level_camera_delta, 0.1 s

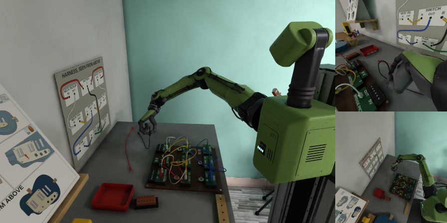R -103 530 967, 22 79 -57, -90 -6 -43, 0, tips 19 35 106, 21 54 108, 7 45 63, -10 43 55. Base. Camera 1412, -1 38 92, 100 2 0

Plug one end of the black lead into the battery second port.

R510490497500486508500t502511495i500490494m500500500r500501500 B500500500
